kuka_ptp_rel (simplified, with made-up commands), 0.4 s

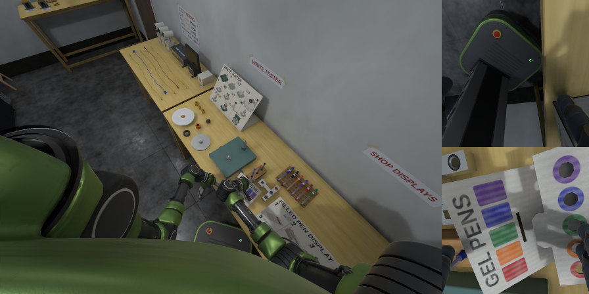R joints -52 -4 82 -54 -86 -78, 382 -34 91, 18 -16 -97, -72 65 -24, 126, tips 0 -75 145, 12 74 147, -12 73 147. L joints 5 -10 77 49 -70 109, 326 137 24, -29 -23 -93, 58 -82 2, 112, tips 0 56 151, 12 -74 147, -12 -74 147. Torso joints 831. Base. Camera 95 18 1020, 48 13 -87, 26 -97 0

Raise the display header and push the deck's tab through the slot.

R: PTP_REL {A1 -0.11, A2 -0.08, A3 0.07, A4 -0.02, A5 -0.07, A6 0.10}
R: GRIP(125.8)
L: PTP_REL {A1 0.33, A2 0.20, A3 0.07, A4 -0.10, A5 -0.38, A6 -0.04}
L: GRIP(126.1)
L: SET_thumb({thumb_x 0.0, thumb_y 19.7, thumb_z -5.3})
